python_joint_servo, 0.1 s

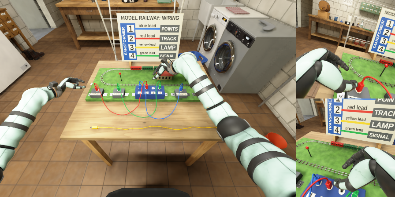R joints 61 19 -18 71 67 -77 71, 666 -30 149, -4 67 -74, 99 -6 -10, 17, tips 13 19 104, 13 60 105, 5 37 62. L joints 29 49 -6 79 93 -40 44, 637 355 114, 39 -78 -49, -91 -42 -4, 16, tips 13 -19 104, 13 -60 105, 6 -36 62. Torso joints 228. Base. Head 0 40. Camera 153 2 549, 66 0 -75, 0 -100 0
right.servo_j([1.059, 0.332, -0.322, 1.243, 1.161, -1.342, 1.245])
right.gripper.move(0.017)
right.move_thumb(0.013, 0.019, 0.104)
right.move_index(0.013, 0.060, 0.105)
right.move_middle(0.005, 0.037, 0.062)
left.servo_j([0.506, 0.862, -0.104, 1.373, 1.631, -0.702, 0.766])
left.gripper.move(0.016)
left.move_thumb(0.013, -0.019, 0.104)
left.move_index(0.013, -0.060, 0.105)
left.move_middle(0.006, -0.036, 0.062)
torso.move(0.228)
base.move(0.000, 0.000, 0.000)
head.move(0.002, 0.704)

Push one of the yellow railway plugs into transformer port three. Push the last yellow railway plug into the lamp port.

right.servo_j([1.056, 0.336, -0.325, 1.254, 1.165, -1.354, 1.248])
right.gripper.move(0.016)
right.move_middle(0.005, 0.037, 0.063)
left.servo_j([0.502, 0.869, -0.107, 1.385, 1.621, -0.703, 0.773])
left.move_index(0.013, -0.059, 0.105)
base.move(0.000, 0.000, 0.001)
